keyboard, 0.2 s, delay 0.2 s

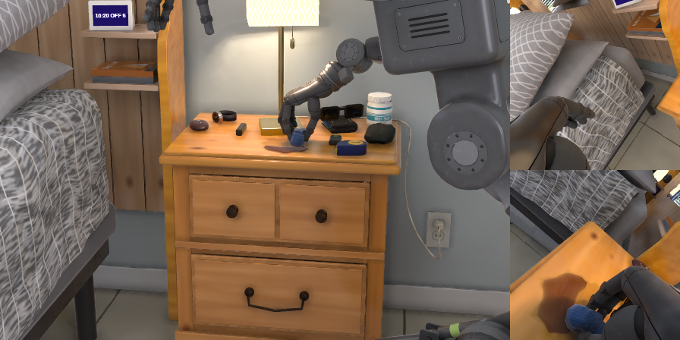R 93 526 1885, -13 99 2, -99 -13 7, 18, tips 15 26 125, 22 60 126, 4 59 126, -13 53 122, -27 54 109. L -138 242 1642, 0 100 0, 85 0 -53, 96, tips 15 12 123, 21 -106 124, 4 -106 125, -13 -107 122, -28 -104 102. Camera 549, 0 31 95, 100 0 0

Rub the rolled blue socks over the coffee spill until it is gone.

R> a15 w1 x15
